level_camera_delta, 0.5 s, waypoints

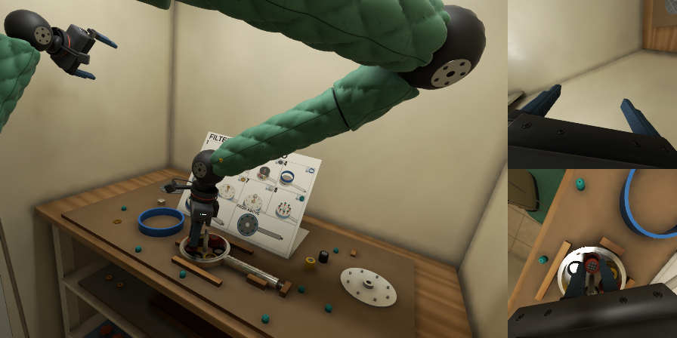R -110 433 648, -14 99 -1, -25 -2 97, 25. L -464 14 899, 28 22 93, -58 82 -2, 110. Base. Camera 486, 4 32 95, 99 -12 0

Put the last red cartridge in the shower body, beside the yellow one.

R495496500501499485495 L499500500 B500500500
